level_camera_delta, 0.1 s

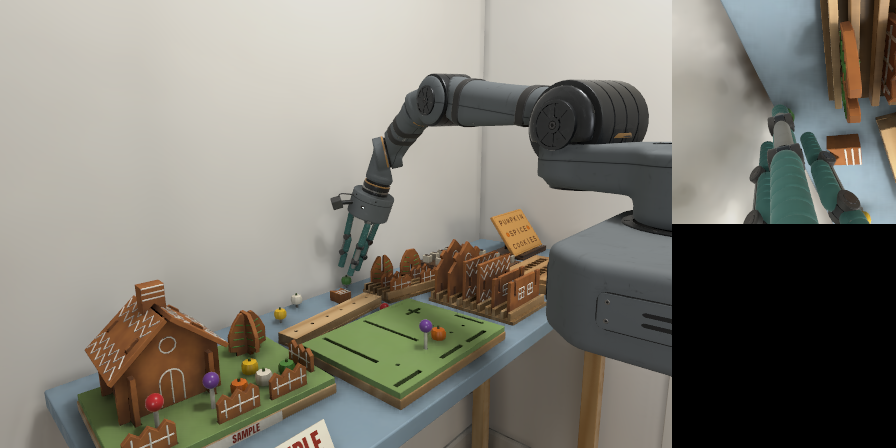R 25 321 1088, -31 94 15, 85 34 -41, 33. Base. Camera 381, -1 19 98, 100 4 0

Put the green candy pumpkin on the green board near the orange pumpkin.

R495515502
